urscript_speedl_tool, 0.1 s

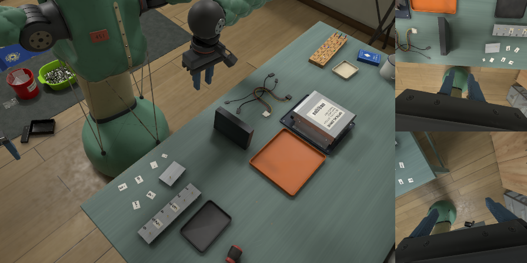R -483 671 378, 0 100 0, -82 0 -57, 110. L 32 643 648, 0 100 1, -81 0 -59, 30. Camera 919, 2 81 59, 100 -3 0

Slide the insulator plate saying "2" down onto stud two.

speedl(in_tool([0.000, 0.001, 0.000, 0.00, 0.00, 0.00]), a=5) # right
rq_move(0) # right
speedl(in_tool([0.119, 0.192, 0.068, 0.02, -0.02, -0.12]), a=5) # left
rq_move(196) # left
